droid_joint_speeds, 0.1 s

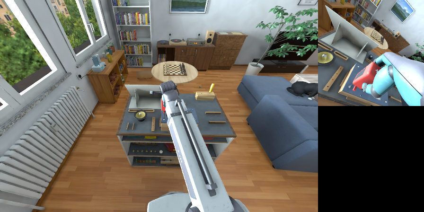R joints -16 105 47 -14 -70 25, 653 144 331, 1 2 -100, 99 -14 0, 36, tips 16 19 122, 24 70 123, 7 70 123, -8 29 64, -17 31 56. Torso joints 694. Base. Camera 37 174 879, 73 2 -69, 2 -100 0

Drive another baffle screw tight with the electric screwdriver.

[0.00, -0.03, -0.003, 0.00, 0.03, 0.01, 0.77, 0.000, 0.000, 0.000, 0.000, 0.000, 0.000, 0.000, 0.000, 0.000, 0.000, 0.000, 0.000, 0.000, 0.000, 0.000, 0.000, 0.000, 0.000, 0.00]
